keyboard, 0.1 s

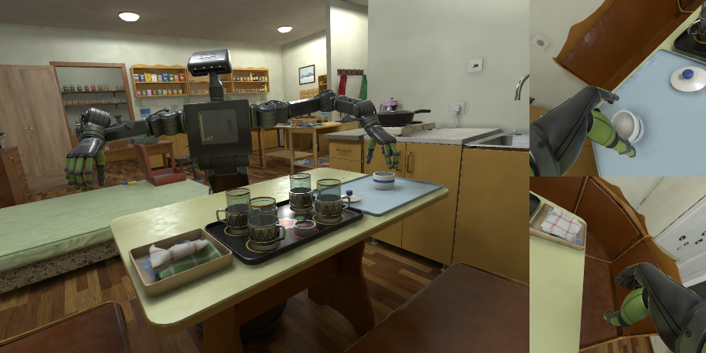R -507 173 780, 1 99 -14, 13 -14 -98, 60, tips 15 10 125, 21 84 125, 4 85 126, -12 84 122, -28 87 109. L 413 225 1017, -1 100 1, -43 -1 90, 96, tips 15 9 124, 24 -102 126, 7 -103 125, -10 -40 66, -22 -39 59. Base. Camera 328, -2 23 97, 100 7 0

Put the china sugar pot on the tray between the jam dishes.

L> d5 f4 w2 x1
